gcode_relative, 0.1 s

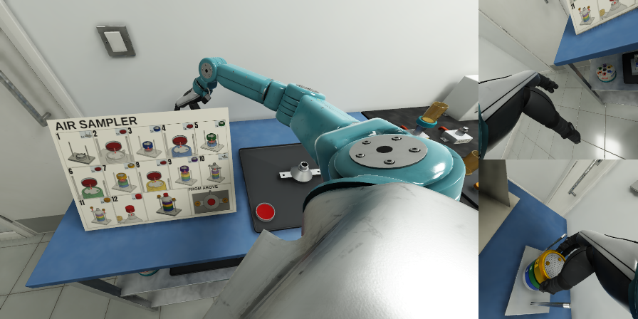R 616 -418 955, 0 1 -100, 92 40 0, 67, tips 16 2 125, 21 85 125, 4 85 125. L 364 196 892, -6 0 -100, -100 0 6, 96, tips 15 12 123, 21 -106 124, 4 -106 125. Base. Head -53 46. Camera 119 -64 1360, 42 -55 -72, -80 -61 0

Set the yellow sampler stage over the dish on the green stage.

T1 G91 G1 X-0.2 Y0.3 Z-3.1 A0.0 B0.0 C0.0 S52.4
T1 M100 (index) -1.2 -0.1 -0.1
